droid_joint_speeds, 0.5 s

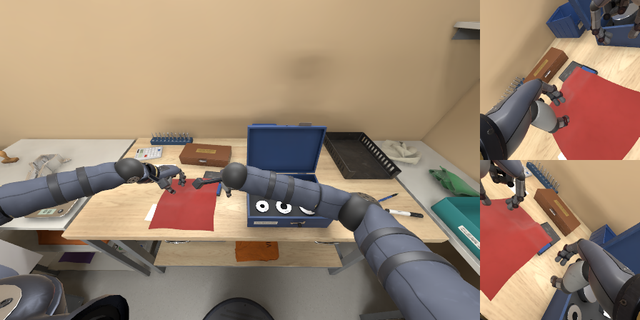R joints 64 5 -82 96 32 -82 65, 493 126 1022, -1 0 -100, 92 38 -1, 30, tips 15 24 124, 23 69 125, 6 69 125, -10 40 66, -21 39 60. L joints 59 80 -79 118 56 -42 34, 480 333 1012, 0 0 -100, -96 27 0, 28, tips 15 -25 125, 24 -68 126, 7 -69 125, -10 -40 66, -21 -39 60. Torso joints 824. Base. Head 10 43. Camera 132 14 1540, 72 12 -69, 17 -99 0

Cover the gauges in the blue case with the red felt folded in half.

[0.01, -0.49, -0.21, -0.68, -0.04, 0.24, 0.14, 0.69, 0.000, 0.000, 0.000, 0.000, 0.000, 0.000, 0.000, 0.000, 0.000, 0.000, 0.000, 0.000, 0.000, 0.000, 0.000, -0.12, 0.17, -0.09, -0.33, 0.22, 0.37, -0.28, 0.71, 0.000, 0.000, 0.000, 0.000, 0.000, 0.000, 0.000, 0.000, 0.000, 0.000, 0.000, 0.000, 0.000, 0.000, 0.000, -0.003, 0.000, 0.000, 0.000, 0.00, 0.00]
